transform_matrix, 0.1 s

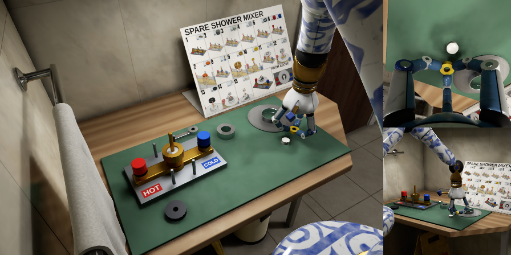R 479 -230 31, 1 -1 -100, 100 -4 1, 22, tips 0 -20 132, 17 10 131, -15 9 131. Camera 76 300 566, 69 -34 -64, -48 -87 -6
matrix: 0.043 0.999 0.008 0.479 0.999 -0.043 -0.007 -0.230 -0.006 0.009 -1.000 0.031; gripper: 0.022; thumb: 0.000 -0.020 0.132; index: 0.017 0.010 0.131; middle: -0.015 0.009 0.131

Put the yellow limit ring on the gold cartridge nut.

matrix: 0.016 1.000 0.009 0.490 1.000 -0.016 0.002 -0.184 0.002 0.009 -1.000 0.053; gripper: 0.007; thumb: 0.000 -0.018 0.131; index: 0.013 0.008 0.129; middle: -0.012 0.007 0.129
